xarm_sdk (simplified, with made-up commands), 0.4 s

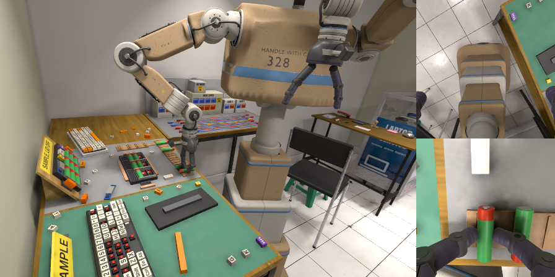R 57 -337 23, 0 0 -100, -91 -42 0, 13, tips 0 -15 146, 0 14 146. L 283 -26 380, 0 0 -100, 0 -100 0, 126, tips 0 75 146, 0 -74 147. Base. Camera 827 -379 482, -91 14 -38, 10 99 11
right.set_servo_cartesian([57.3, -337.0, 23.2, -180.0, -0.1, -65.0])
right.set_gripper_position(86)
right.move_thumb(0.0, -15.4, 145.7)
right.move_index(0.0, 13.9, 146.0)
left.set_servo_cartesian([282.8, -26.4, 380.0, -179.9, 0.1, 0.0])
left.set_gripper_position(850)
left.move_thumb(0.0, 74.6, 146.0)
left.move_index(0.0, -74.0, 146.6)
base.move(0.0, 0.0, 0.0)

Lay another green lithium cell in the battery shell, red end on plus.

right.set_servo_cartesian([57.3, -337.5, 31.1, -179.9, -0.1, -65.0])
right.set_gripper_position(0)
right.move_thumb(0.0, -1.0, 139.0)
right.move_index(0.0, -6.8, 136.3)
left.set_servo_cartesian([282.9, -26.5, 380.0, -180.0, 0.1, 0.0])
base.move(0.0, -0.1, 0.0)
